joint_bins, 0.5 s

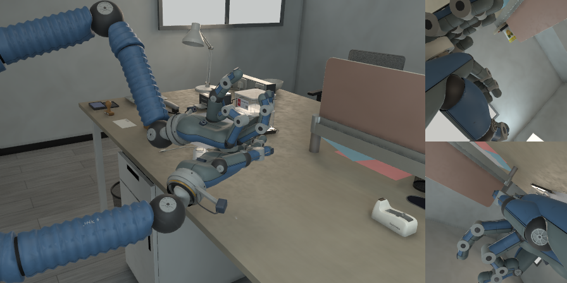R joints 54 -14 139 44 146 37 -113, 833 332 352, 17 49 86, 26 82 -51, 46, tips 92 165 119, 46 229 154, 8 245 162, -31 232 154. L joints 115 40 27 100 -52 73 162, 854 332 409, 46 -20 86, -82 26 50, 64, tips 27 -30 198, 41 -120 200, 11 -120 199, -18 -64 107. Torso joints 179. Camera 968 -557 625, -21 91 -37, 97 23 2

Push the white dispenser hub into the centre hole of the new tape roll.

125 117 141 116 132 135 110 72 128 128 128 128 128 128 128 128 128 128 128 128 126 126 136 136 142 132 123 105 128 128 128 129 128 128 128 128 128 128 128 128 128
